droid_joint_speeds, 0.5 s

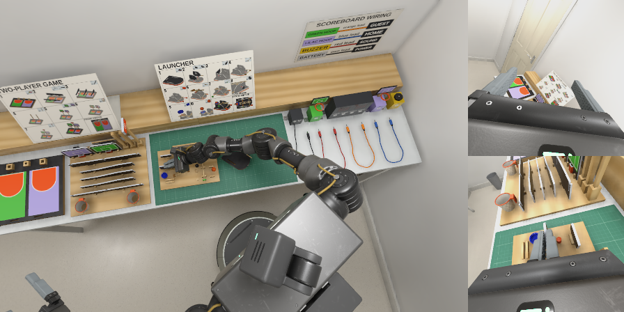R joints 49 7 -79 54 -16 -5 -129, 643 70 67, 45 68 -57, 83 -55 0, 4. L joints 71 117 -49 143 -29 -31 -38, 421 526 634, 98 16 -7, 18 -92 35, 110. Torso joints 903. Base. Camera 177 57 1385, 21 -19 -96, -67 -74 0

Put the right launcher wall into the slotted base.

[0.02, 0.05, 0.02, 0.14, -0.03, -0.09, 0.04, 1.00, 0.00, 0.00, 0.00, 0.00, 0.00, 0.00, 0.00, 0.00, 0.000, 0.000, 0.000, 0.000]
